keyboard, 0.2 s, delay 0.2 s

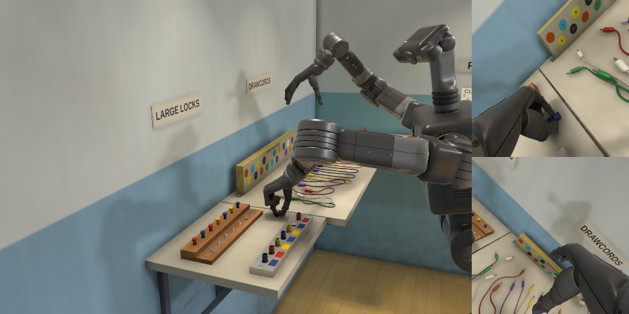R 237 258 1586, 0 100 0, -96 0 28, 96, tips 15 -12 123, 21 106 124, 4 106 125, -13 107 122, -28 104 102. L 116 566 1318, -1 100 0, 82 0 -57, 5, tips 15 -33 124, 15 -61 126, 7 -44 72, -10 -40 64, -21 -40 57. Base. Camera 583, -1 28 96, 100 4 0

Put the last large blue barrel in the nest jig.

L> a1 r3 z6 thumb 0 2 0 index 0 -2 0
